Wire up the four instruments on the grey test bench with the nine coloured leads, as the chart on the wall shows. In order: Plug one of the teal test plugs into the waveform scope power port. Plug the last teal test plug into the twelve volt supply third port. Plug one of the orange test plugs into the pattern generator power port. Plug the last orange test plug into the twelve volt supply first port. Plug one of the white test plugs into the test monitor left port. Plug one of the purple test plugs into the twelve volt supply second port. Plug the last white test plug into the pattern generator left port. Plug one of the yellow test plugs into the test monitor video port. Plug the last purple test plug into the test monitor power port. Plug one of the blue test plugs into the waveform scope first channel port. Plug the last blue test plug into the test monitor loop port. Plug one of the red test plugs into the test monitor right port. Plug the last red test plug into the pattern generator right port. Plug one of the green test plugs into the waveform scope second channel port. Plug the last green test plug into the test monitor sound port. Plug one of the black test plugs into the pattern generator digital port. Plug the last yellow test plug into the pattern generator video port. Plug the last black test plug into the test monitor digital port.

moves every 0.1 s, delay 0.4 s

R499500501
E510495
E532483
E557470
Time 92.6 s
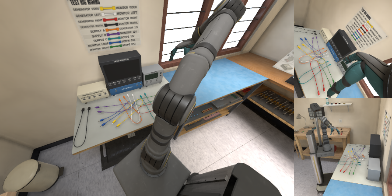C547 R538558361500600500433500574081t513490603i518589604m503590605e516549289 E458547

E567464
E555470
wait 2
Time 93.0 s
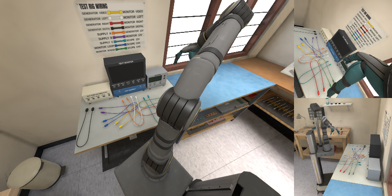C544 R552559355500600500441500581081t513490603i518589604m503590605e522550287 E464544

hold
hold
hold
hold
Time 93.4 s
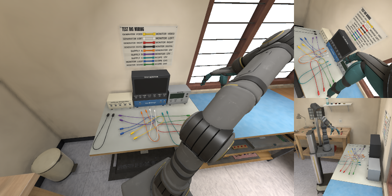C538 R574561342500600500457500590081t513490603i518589604m503590605e533552280 E475538

hold
B503500495
B509499482
B518498465
B526497450
B531496440
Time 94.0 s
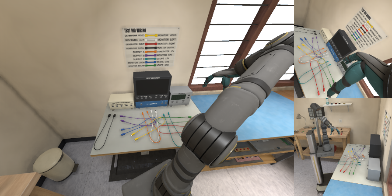C538 R575561342500600500458500591081t513490603i518589604m503590605e533552281 E475538

B533495435
B533495436
B529496443
B523497455
